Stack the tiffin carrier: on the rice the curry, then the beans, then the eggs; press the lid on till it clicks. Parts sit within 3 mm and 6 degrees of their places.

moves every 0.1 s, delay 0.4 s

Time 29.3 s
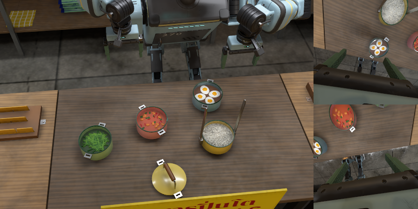C553 R471731481500600500401500487110e416683536 L578732473500600500401500486110e634701520

hold
R500496500 L500498500
R500490500 L500494500
R500486500 L500489500
R500485500 L500484500
R500490500 L500484500
R500496500 L500488500
L500494500
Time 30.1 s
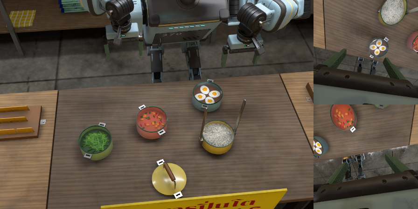C553 R471728481500600500401500487110e417683536 L578730473500600500401500486110e634700520

hold
hold
hold
B500500503
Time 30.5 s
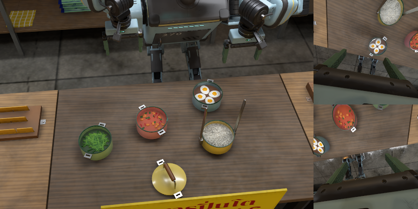C553 R471724481500600500401500487110e418682536 L578724473500600500401500486110e632698520

B501500513
B502501525
R501500500 B502502537
B503502548
B504502558
B504502565
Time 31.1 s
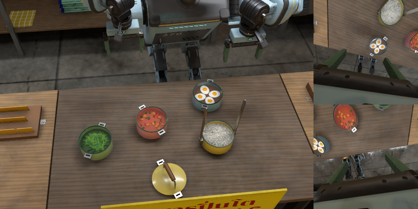C553 R472724480500600500401500485110e419682534 L580724474500600500401500485110e633698522

B504503570
B504503574
B504503575
B505503575
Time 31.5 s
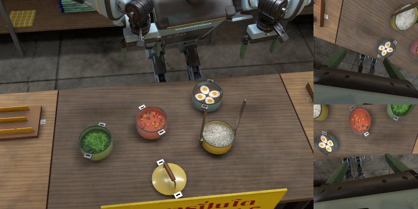C553 R490724472500600500404500472110e430682518 L598724481500600500404500471110e643698536

B505503571
B504503566
B503502559
B503502550
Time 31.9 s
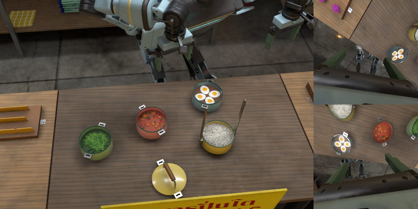C553 R520724465500600500413500451110e451681497 L623724498500600500413500450110e655698562

B503501539
B502501528
B501501516
hold
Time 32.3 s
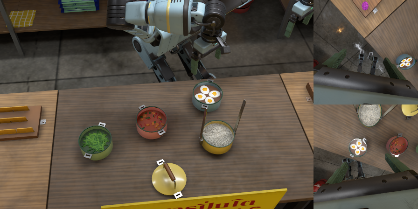C553 R551724465500600500426500432110e478681479 L644724520500600500427500432110e661698591

hold
hold
hold
hold
